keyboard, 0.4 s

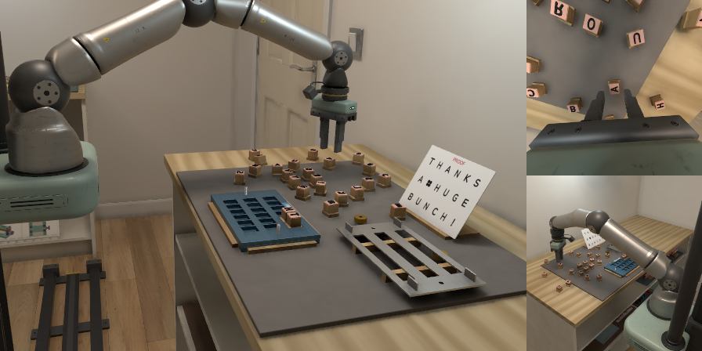R 184 340 1307, 0 100 0, -70 0 71, 34. Base. Camera 411, 1 31 95, 100 -3 0

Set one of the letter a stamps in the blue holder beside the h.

> f29
